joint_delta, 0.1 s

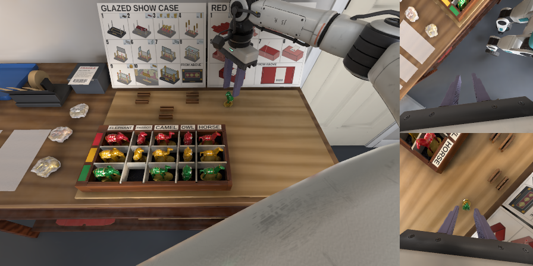R joints 81 44 -82 65 -97 89 -76, 571 -358 83, 0 0 -100, 99 10 0, 44. L joints 81 83 -57 122 103 -112 159, 328 382 241, 0 0 -100, -88 -47 0, 32. Torso joints 338. Base. Head -25 53. Camera 137 -31 519, 55 -26 -79, -42 -91 0

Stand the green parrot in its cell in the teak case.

R479496496495494476499500 L500501500500500500500500 B500500500 E501500
